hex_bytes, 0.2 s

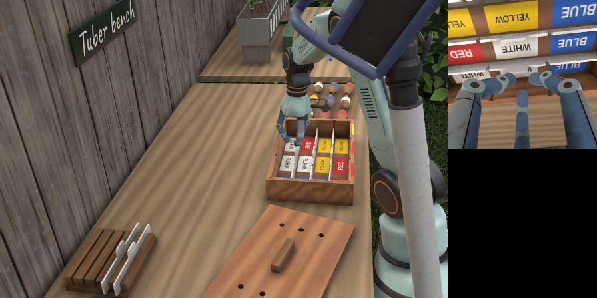R 149 743 1304, -6 100 -2, -75 -6 -66, 24, tips 0 -20 146, 17 9 146, -18 10 147. Base. Camera 846, -4 50 86, 100 9 0

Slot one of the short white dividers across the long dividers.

7EBA5F76B80880A7F3D45800800800800800800800800800800800800
